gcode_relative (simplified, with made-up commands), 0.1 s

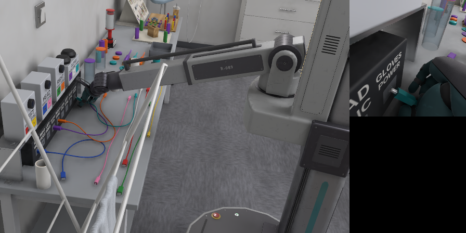R 881 -40 0, 48 15 -87, 32 -95 1, 7, tips 17 30 104, 18 67 104, 6 36 87, -9 31 79, -18 32 70. Base. Camera 61 1417 874, 22 -85 -48, -95 -30 10

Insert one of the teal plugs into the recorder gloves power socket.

G91 G1 X-0.2 Y0.4 Z-0.7 A0.0 B0.0 C0.0 S7.1
